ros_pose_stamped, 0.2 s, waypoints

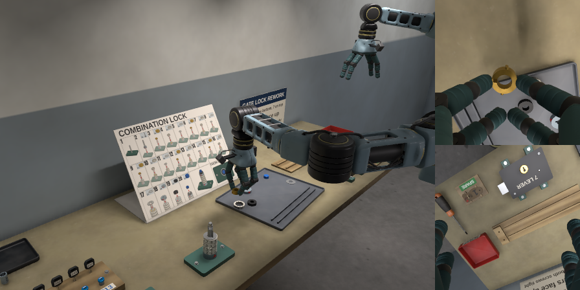R 471 -198 379, 0 0 -100, 44 90 0, 112, tips 19 -66 131, 19 66 131, -19 66 131, -19 -66 131. L 495 429 116, 1 0 -100, 99 -16 1, 21, tips 19 15 131, 19 -21 131, -19 -9 129, -19 8 129. Base. Camera -143 1153 660, 66 -64 -39, -69 -72 2
right_pose: {position: {x: 0.4709, y: -0.1980, z: 0.3789}, orientation: {x: -0.229, y: -0.974, z: 0.001, w: 0.001}}
right_gripper: {position: 0.1117}
right_thumb: {thumb_x: 0.0186, thumb_y: -0.0659, thumb_z: 0.1312}
right_index: {index_x: 0.0186, index_y: 0.0657, index_z: 0.1312}
right_middle: {middle_x: -0.0186, middle_y: 0.0657, middle_z: 0.1312}
right_ring: {ring_x: -0.0186, ring_y: -0.0657, ring_z: 0.1312}
left_pose: {position: {x: 0.4954, y: 0.4292, z: 0.1158}, orientation: {x: 0.762, y: 0.647, z: 0.002, w: 0.004}}
left_gripper: {position: 0.0205}
left_thumb: {thumb_x: 0.0186, thumb_y: 0.0153, thumb_z: 0.1307}
left_index: {index_x: 0.0186, index_y: -0.0215, index_z: 0.1309}
left_middle: {middle_x: -0.0186, middle_y: -0.0085, middle_z: 0.1287}
left_ring: {ring_x: -0.0186, ring_y: 0.0078, ring_z: 0.1286}
base: {forward: 0.0000, left: 0.0000, turn_left: 0.000}

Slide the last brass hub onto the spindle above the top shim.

right_pose: {position: {x: 0.4711, y: -0.1984, z: 0.3787}, orientation: {x: -0.229, y: -0.974, z: 0.001, w: 0.001}}
left_pose: {position: {x: 0.4635, y: 0.5063, z: 0.1368}, orientation: {x: 0.703, y: 0.711, z: 0.001, w: -0.001}}
left_gripper: {position: 0.0061}
left_thumb: {thumb_x: 0.0186, thumb_y: 0.0133, thumb_z: 0.1297}
left_index: {index_x: 0.0186, index_y: -0.0175, index_z: 0.1299}
left_middle: {middle_x: -0.0186, middle_y: -0.0125, middle_z: 0.1297}
left_ring: {ring_x: -0.0186, ring_y: 0.0114, ring_z: 0.1294}
base: {forward: 0.0001, left: 0.0001, turn_left: 0.000}
